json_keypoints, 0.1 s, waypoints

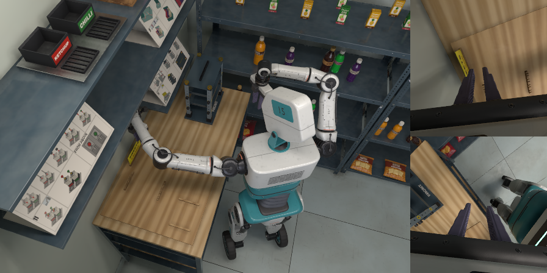R 368 -2 374, 0 0 -100, -96 -26 0, 38. L 410 643 184, -1 -1 -100, -67 -74 2, 20. Base. Camera -643 503 1727, 54 -12 -83, -22 -97 -1
{"right": {"points": [367.2, -1.5, 493.8, 395.6, 5.9, 373.9, 339.6, -9.4, 373.8]}, "left": {"points": [411.2, 643.9, 303.7, 396.6, 627.8, 184.0, 423.4, 657.4, 183.4]}, "base": [0.0, 0.0, 0.000]}

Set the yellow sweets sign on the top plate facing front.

{"right": {"points": [367.7, -1.2, 493.7, 396.1, 6.0, 373.7, 340.0, -9.2, 373.6]}, "left": {"points": [424.1, 699.7, 264.0, 413.6, 682.7, 144.0, 434.1, 716.9, 144.0]}, "base": [0.0, 0.1, 0.000]}
